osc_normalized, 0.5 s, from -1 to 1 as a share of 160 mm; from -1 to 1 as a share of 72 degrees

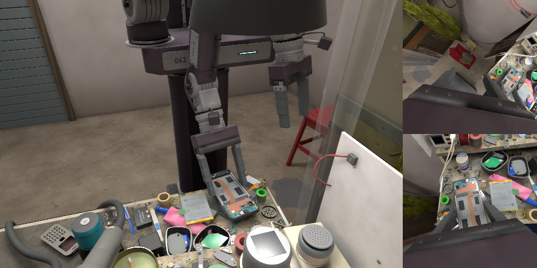R 437 -63 34, 51 10 -85, 15 -99 -3, 77. L 380 134 168, 22 12 -97, 47 -88 0, 78. Camera 909 -226 504, -83 18 -53, 24 97 -4

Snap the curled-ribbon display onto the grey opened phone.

[-0.089, -0.008, -0.026, 0.000, 0.000, 0.000, -0.20, 0.000, 0.000, 0.000, 0.000, 0.000, 0.000, -0.42]
